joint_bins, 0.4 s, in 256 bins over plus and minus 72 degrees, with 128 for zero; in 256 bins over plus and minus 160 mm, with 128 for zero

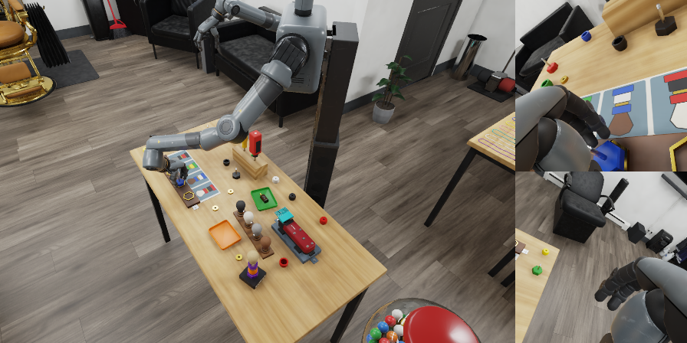R joints 8 60 0 133 63 -80 15, 499 -263 415, 0 1 -100, 89 46 0, 63, tips 17 6 124, 27 86 125, 6 86 125, -13 40 67. L joints 29 33 -28 52 82 -81 -108, 508 297 42, 0 0 -100, 26 97 0, 38, tips 17 -18 124, 26 -72 125, 6 -72 124, -14 -43 56. Torso joints 836. Base. Camera 14 1235 1064, 11 -71 -69, -99 -16 1

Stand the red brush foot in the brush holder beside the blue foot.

130 120 103 118 128 145 94 145 128 128 128 128 126 128 128 125 128 128 128 127 106 146 144 176 130 129 169 154 128 132 128 129 121 128 128 121 128 128 129 135 128 128 128 128
